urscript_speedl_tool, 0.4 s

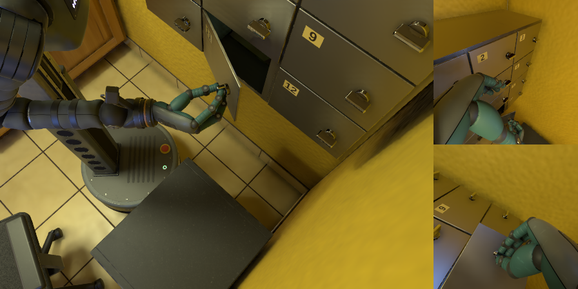R 13 605 350, 79 -15 59, 60 5 -80, 4, tips 17 36 124, 20 53 125, 3 56 125, -12 48 120, -27 51 109. L -137 131 413, 17 77 -61, -96 -1 -27, 96, tips 15 12 123, 21 -106 124, 4 -107 125, -13 -107 122, -28 -104 102. Camera 1139, 2 93 36, 100 -2 0

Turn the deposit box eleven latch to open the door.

speedl(in_tool([0.007, -0.033, -0.057, -0.22, 0.14, -0.06]), a=5) # right
rq_move(255) # right
set_thumb([0.000, 0.000, 0.000]) # right
set_index([-0.002, -0.005, -0.002]) # right
set_middle([0.000, 0.000, 0.000]) # right
set_ring([0.000, 0.000, 0.000]) # right
set_little([0.000, 0.000, 0.000]) # right
speedl(in_tool([0.000, 0.002, 0.000, 0.00, 0.00, 0.00]), a=5) # left
rq_move(0) # left
set_thumb([0.000, 0.000, 0.000]) # left
set_index([0.000, 0.000, 0.000]) # left
set_middle([0.000, 0.000, 0.000]) # left
set_ring([0.000, 0.000, 0.000]) # left
set_little([0.000, 0.000, 0.000]) # left
